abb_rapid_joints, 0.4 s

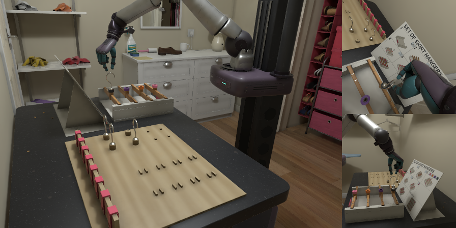R joints 19 52 -30 68 60 69 -102, 594 -268 964, -6 -6 -100, 78 62 -9, 10, tips 15 29 125, 15 64 125, 6 43 74, -10 41 66, -21 40 59. Torso joints 691. Base. Camera 649 987 1223, -27 -89 -37, -96 28 3
MoveAbsJ [19.2,52.1,-30.3,68.1,60.2,68.7,-102.2], vmax, fine, tool0;
g_MoveTo 9.9;
Set_thumb [15.3,28.8,124.5];
Set_index [15.3,64.1,125.2];
Set_middle [6.4,43.4,74.0];
Set_ring [-9.7,40.5,65.8];
Set_little [-21.0,39.5,59.2];
Set_torso [691.4];
Set_base [0.0,0.0,0.0];

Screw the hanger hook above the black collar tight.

MoveAbsJ [24.4,61.7,-26.1,54.0,54.9,84.2,-121.3], vmax, fine, tool0;
g_MoveTo 9.8;
Set_thumb [15.0,28.8,124.4];
Set_index [15.2,64.4,125.2];
Set_middle [6.4,43.4,73.4];
Set_ring [-9.7,40.6,65.1];
Set_little [-20.7,39.6,59.3];
Set_torso [692.5];
